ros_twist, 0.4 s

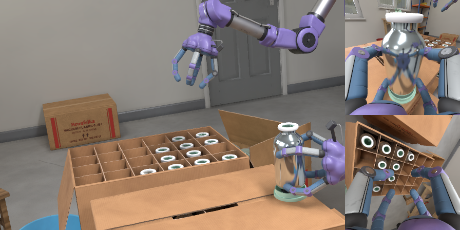R 759 -149 956, 42 10 -90, 85 -40 35, 71, tips 0 -45 179, 45 0 178, 0 46 179, -46 0 179. L 600 345 764, 74 -64 -17, -37 -61 70, 123, tips 0 74 179, 70 1 179, 1 -69 179, -69 1 179. Camera 1206 1658 1356, -19 -94 -27, -97 23 -10

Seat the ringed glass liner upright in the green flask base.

right_twist: {linear: {x: 0.000, y: 0.000, z: 0.000}, angular: {x: 0.00, y: 0.00, z: 0.00}}
right_gripper: {position: 0.071}
right_thumb: {thumb_x: 0.000, thumb_y: 0.000, thumb_z: 0.000}
right_index: {index_x: 0.000, index_y: 0.000, index_z: 0.000}
right_middle: {middle_x: 0.000, middle_y: 0.000, middle_z: 0.000}
right_ring: {ring_x: 0.000, ring_y: 0.000, ring_z: 0.000}
left_twist: {linear: {x: 0.000, y: 0.000, z: -0.001}, angular: {x: 0.00, y: 0.00, z: 0.00}}
left_gripper: {position: 0.138}
left_thumb: {thumb_x: 0.000, thumb_y: 0.049, thumb_z: 0.000}
left_index: {index_x: 0.071, index_y: -0.013, index_z: 0.004}
left_middle: {middle_x: 0.010, middle_y: -0.070, middle_z: 0.005}
left_ring: {ring_x: -0.076, ring_y: 0.013, ring_z: 0.005}
